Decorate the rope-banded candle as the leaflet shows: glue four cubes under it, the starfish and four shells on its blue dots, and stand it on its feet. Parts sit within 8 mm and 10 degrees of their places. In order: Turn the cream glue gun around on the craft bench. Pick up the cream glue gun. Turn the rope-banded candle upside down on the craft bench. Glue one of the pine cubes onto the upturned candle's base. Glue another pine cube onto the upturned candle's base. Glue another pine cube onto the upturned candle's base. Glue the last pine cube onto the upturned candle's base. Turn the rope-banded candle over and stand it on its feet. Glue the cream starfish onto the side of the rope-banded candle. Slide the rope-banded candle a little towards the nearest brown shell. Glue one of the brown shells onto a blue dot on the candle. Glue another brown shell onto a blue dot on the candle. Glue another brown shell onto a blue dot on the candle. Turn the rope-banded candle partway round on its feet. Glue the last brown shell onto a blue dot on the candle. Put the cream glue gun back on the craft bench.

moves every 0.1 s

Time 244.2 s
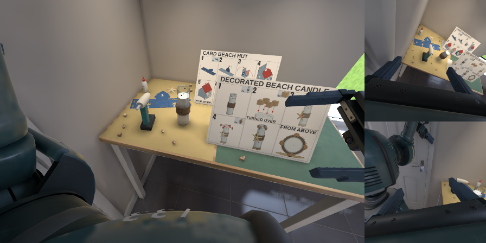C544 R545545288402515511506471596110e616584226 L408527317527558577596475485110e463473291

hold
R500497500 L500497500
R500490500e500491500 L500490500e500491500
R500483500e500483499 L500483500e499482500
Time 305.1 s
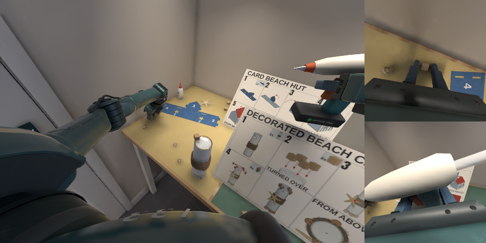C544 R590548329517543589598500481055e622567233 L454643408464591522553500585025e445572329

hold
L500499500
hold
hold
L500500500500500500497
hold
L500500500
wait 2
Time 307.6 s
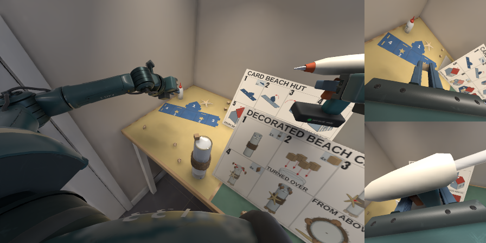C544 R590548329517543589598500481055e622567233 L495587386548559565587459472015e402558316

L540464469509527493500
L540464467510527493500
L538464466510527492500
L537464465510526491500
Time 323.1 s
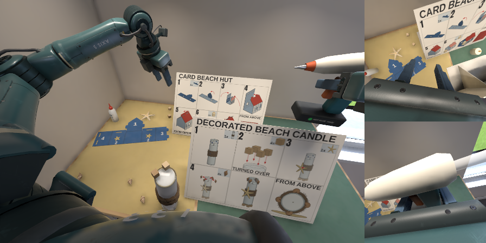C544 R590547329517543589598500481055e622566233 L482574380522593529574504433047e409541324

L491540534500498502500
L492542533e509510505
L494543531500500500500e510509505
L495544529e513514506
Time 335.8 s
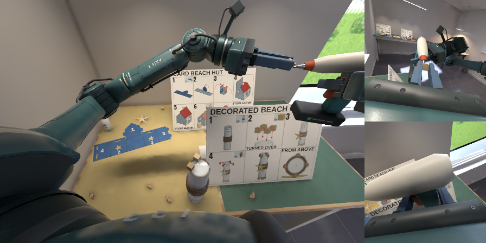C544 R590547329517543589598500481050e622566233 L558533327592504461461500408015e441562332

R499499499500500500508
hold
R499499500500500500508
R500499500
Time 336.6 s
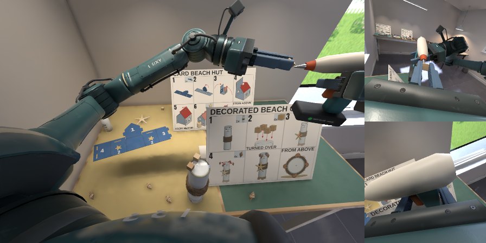C544 R590547329517543589598500481054e622566233 L557533327592504461461500408015e441562332

R500499499500500500508 L478500507501500502500
R499499499 L466506502505500509500
R499499499500500500508 L459513493509501516500
L458519482511503521500
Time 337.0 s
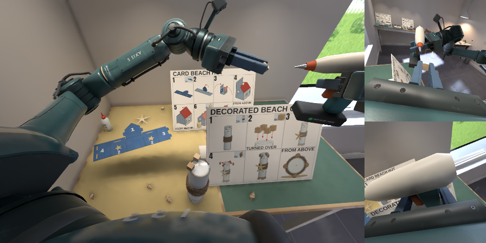C544 R590547329517543589598500481055e622566233 L543537326590522461460502408015e430558331

L461524473512504524500
L464530469513504526500
R500499500 L466534469512505526500
L466538473511505525500
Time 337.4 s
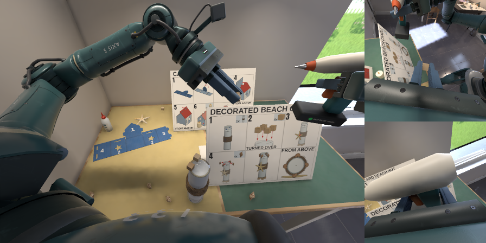C544 R590547329517543589598500481055e622566233 L528550314572559464454502411015e419548329

L466541477511505524500
L467545481511506522500
L470547485510506520500e494496498
L475549490510505518500
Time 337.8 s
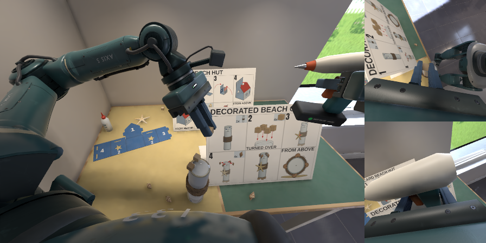C544 R590547329517543589598500481055e622566233 L515570307548583471447501415015e416545327

L480547494509505515500
L488540496506504511500
L495529499503502506500
L499515500
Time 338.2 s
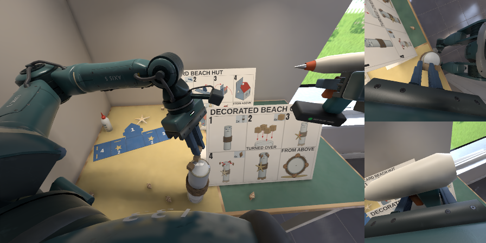C544 R590547329517543589598500481055e622566233 L510585305535590475443500418015e417547328

hold
hold
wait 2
L506501495
L511502491
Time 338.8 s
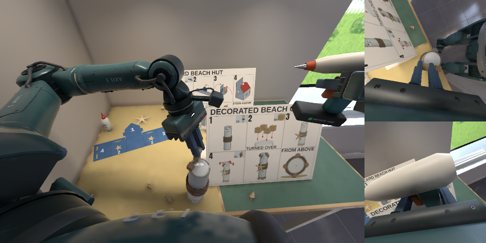C544 R590547329517543589598500481055e622566233 L511585305535590475443500418015e418548328

L514503488
L513504489
L510508491
L506510494
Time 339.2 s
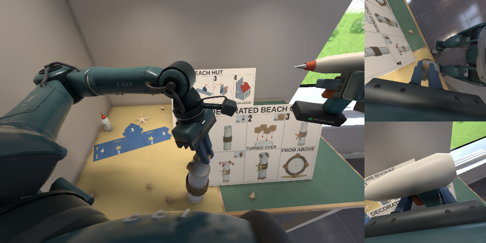C544 R590547329517543588598500481055e622566233 L516587300535590475443500418015e424549330

L503506496
hold
L500500500501500500500
hold
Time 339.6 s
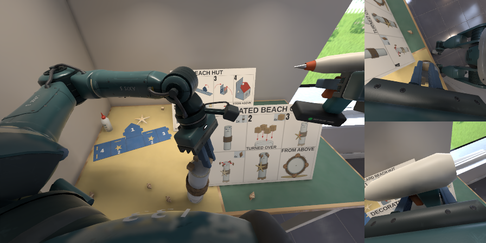C544 R590547329517543589598500481055e622566233 L517589300535590476443500418015e426550331

hold
L500500500
L500501500
L500503500499500500500
L500505500
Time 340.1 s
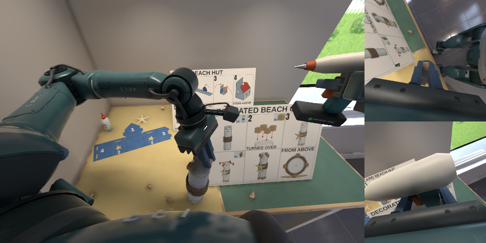C544 R590547329517543589598500481055e622566233 L517590300535590475443500418015e426551331

L500505501
L500505500
L499505500
L499504500
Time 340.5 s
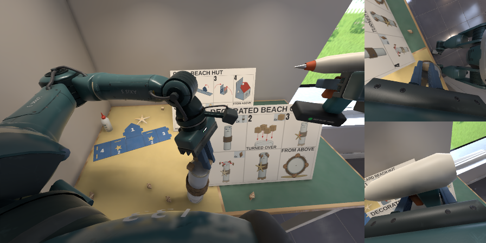C544 R590547329517543589598500481055e622566233 L518591300536590475443500418015e425552331

L500500500
hold
hold
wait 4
L499501500
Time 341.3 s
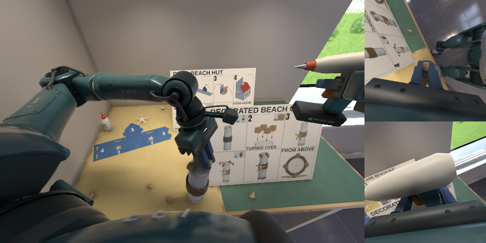C544 R590547329517543589598500481055e622566233 L518591300535590475443499418015e426552331

hold
hold
hold
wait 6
L500501500500500500507
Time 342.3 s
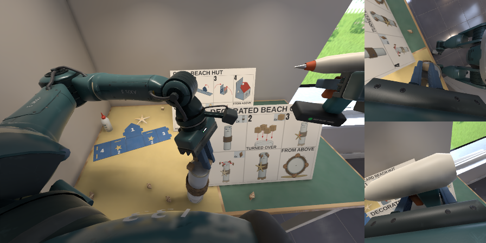C544 R590547329517543589598500481055e622566233 L517591300536590475443500418015e425552330

hold
hold
hold
L499494499
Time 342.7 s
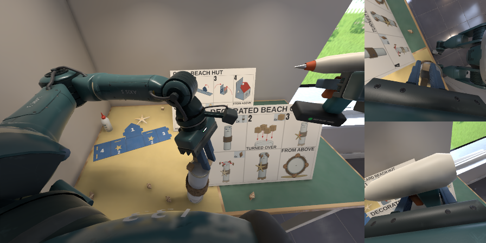C544 R590547329517543589598500481055e622566233 L517591300535590475443500418022e425552330

L499483499
L500476501500496502500
L499477504499488506500
L496478511498481509500
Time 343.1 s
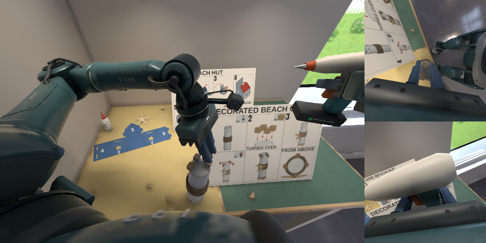C544 R590547329517543589598500481055e622566233 L517582301533592478453496412022e427547331

L492476520498476511500
L488475531499474510500
L485475541500475508500
L482477547500478506500
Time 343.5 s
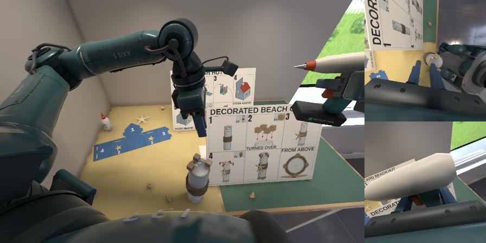C544 R590547329517543589598500481055e622566233 L512572315527596488488491401022e425540331

L481480549500482504500
L481483551500484503504
L480486551500486501500e487492494
L480488551501487500506
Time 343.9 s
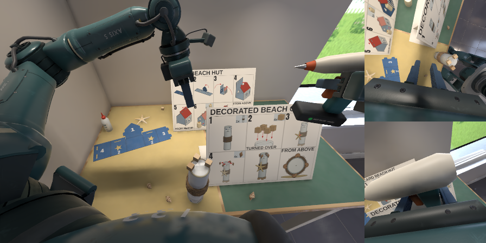C544 R590547329517543589598500481055e622566233 L504565337526596493511490401028e420536329

L480489551501488499500
L480491552501488499500
L480494552501489498500
L479497552501489498505
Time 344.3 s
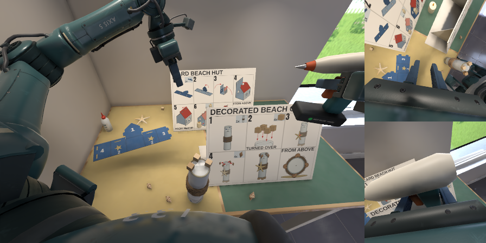C544 R590547329517543589598500481055e622566233 L495561359529596498528490404032e417536327

L479499552501489497500
L480502551501490497500
L480505551501490496500
L480509551501489496505
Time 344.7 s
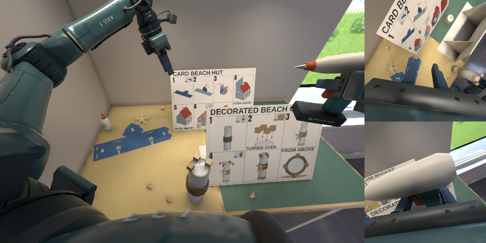C544 R590547329517543589598500481055e622566233 L486562381534594503541488410037e418536328

L480513551501489496500
L481518549501489496503
L483524548502488496500
L484530545502487496503
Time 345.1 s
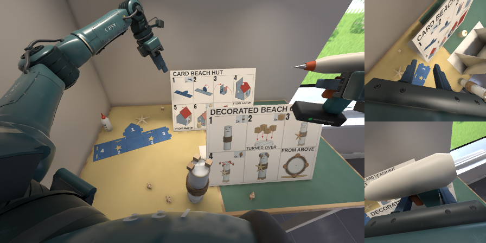C544 R590547329517543588598500481055e622566233 L479571401538592510555486418044e423539330

L485535541502487496500
L487540537503487496500
L489545533504486497500
L491548528504485498504
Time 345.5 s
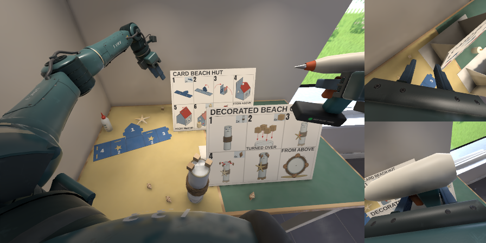C544 R590547329517543589598500481055e622566233 L473588416540589521570485430047e430544332

L494550523504484498500
L496553518505484499500
L496554515506483500500
L496555512507481502500
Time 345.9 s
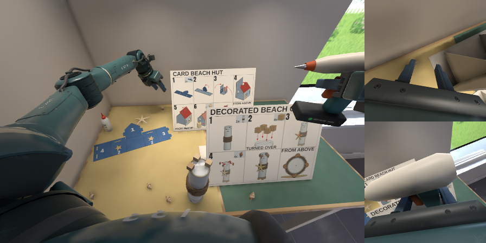C544 R590547329517543589598500481055e622566233 L471610424534587536585488448048e432554332

L497555509509478503500
L498549506510477504500
L497539504511478505500
L498530502509484504500
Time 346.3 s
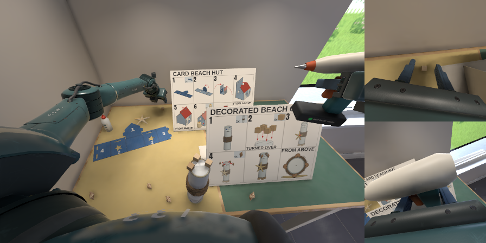C544 R590547329517543589598500481055e622566233 L469630426514582556597500476048e431562330

L500525500
L500518500
L500509500
L500502500
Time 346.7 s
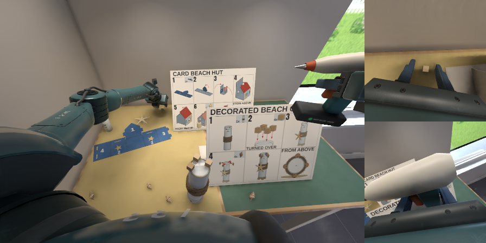C544 R590547329517543589598500481055e622566233 L469636426512581558598501479048e434566330

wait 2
L500501500500499500500
L501503499500498500500
L502504498500497500500
L501505498500497499500
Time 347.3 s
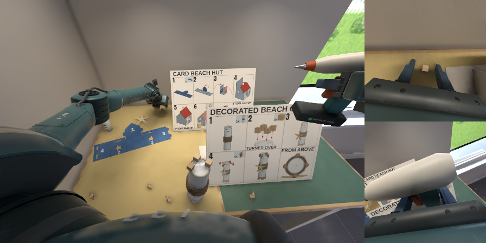C544 R590547329517543589598500481055e622566233 L470637426510581558598501481048e435566330

L501505498500497499482
L501505499500497500500
L502505499
L500505499500499500500
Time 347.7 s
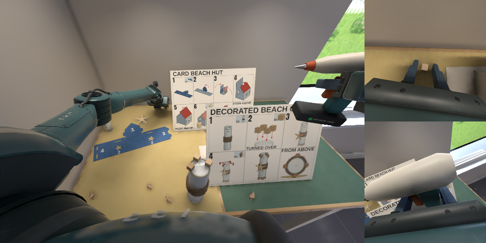C544 R590547329517543589598500481055e622566233 L470639425509581558599500485030e436567330

L500505500
L500505500
L500505500
L499505500
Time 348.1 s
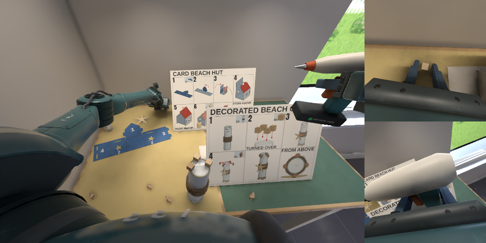C544 R590547329517543589598500481055e622566233 L470641425509581558599500485030e438569329

L500505500
L500506500
L500500500
hold
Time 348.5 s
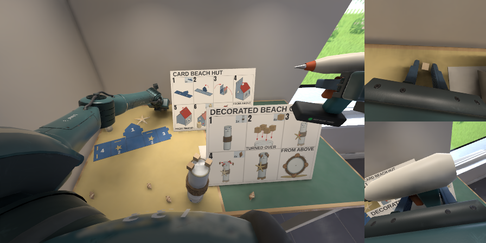C544 R590547329517543589598500481055e622566234 L470642426509581558599500486030e438569330

hold
hold
hold
hold
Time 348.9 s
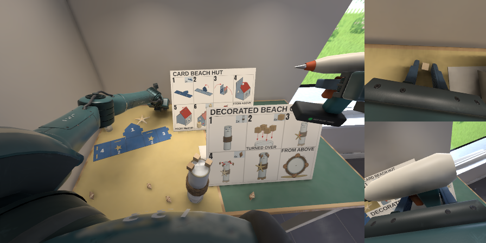C544 R590547329517543589598500481055e622566233 L470642425509581558599500486030e438569329

L500500499500500500482
hold
hold
hold
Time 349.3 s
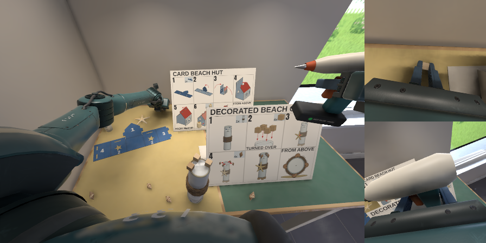C544 R590547329517543589598500481055e622566233 L470642425509581558599500486015e438569329

hold
hold
L500489500500501500500
L500479500500503501500
L501477499500511502500
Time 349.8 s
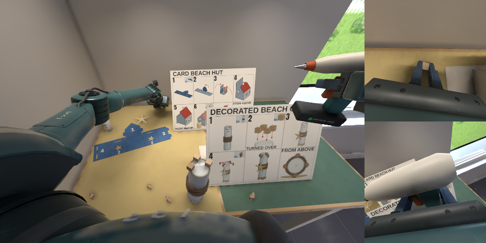C544 R590547329517543589598500481055e622566233 L470636425510581558598501482015e435567330

L503481497500521503500
L505479493500527504500
L506474489499530503500
L507467484498531502500
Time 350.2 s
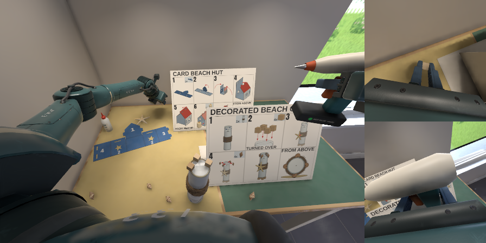C544 R590547329517543589598500481055e622566233 L472627422527582550584505446015e427563329

L509462480497531501500
L511456476496530500500
L512452473495529498500
L512450470494526497500
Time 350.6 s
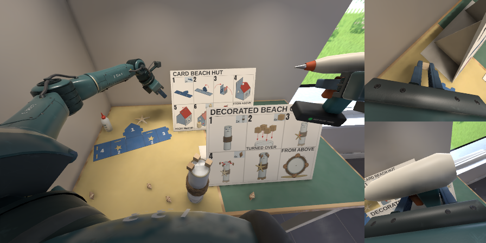C544 R590547329517543589598500481055e622566233 L477608411545584530554501416015e419556327

L512449469493523496500
L513449469493521495500
L514450469492519494500
L514450469492517494500
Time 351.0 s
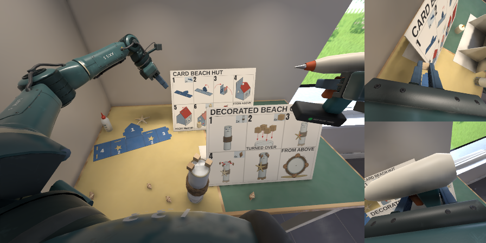C544 R590547329517543589598500481055e622566233 L482586398557582507527489404015e417550327

L515450469492515493500
L517449468491514492500
L518450468491513492500
L518451469491511491500
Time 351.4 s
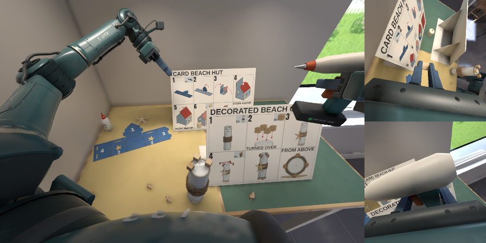C544 R590547329517543589598500481055e622566233 L489565385565575486506476403015e419545329

L519451469491510489500
L521451469490509488500
Re500501500 L522452469490508487500e505491502
L524453468490507486500
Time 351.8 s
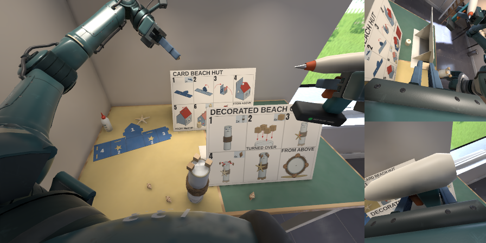C544 R590547329517543589598500481055e622566233 L497545372574559468489463408015e421541330

L526453468490506484500
L529456467490504482500
L533459468490503480500
L536464467491501477500
